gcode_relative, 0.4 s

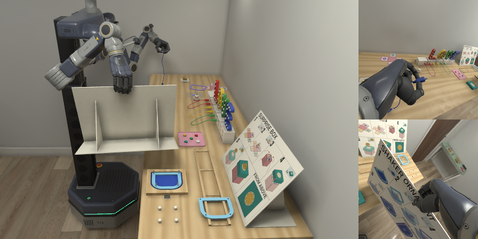R 265 -567 1222, -5 9 -99, 46 -88 -11, 0, tips 18 46 123, 20 59 125, 3 53 124, -11 47 119, -28 54 110. L 428 304 1141, -1 -80 -60, -100 1 0, 2, tips 18 -34 106, 20 -57 108, 7 -45 63, -10 -43 56, -22 -42 51. Base. Camera 406 -1643 1667, 7 88 -47, 100 -6 4

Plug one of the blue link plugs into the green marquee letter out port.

T1 G91 G1 X0.3 Y0.1 Z-0.1
T2 G91 G1 X0.2 Y-5.1 Z67.9 A-8.2 B-0.1 C0.0 S0.0
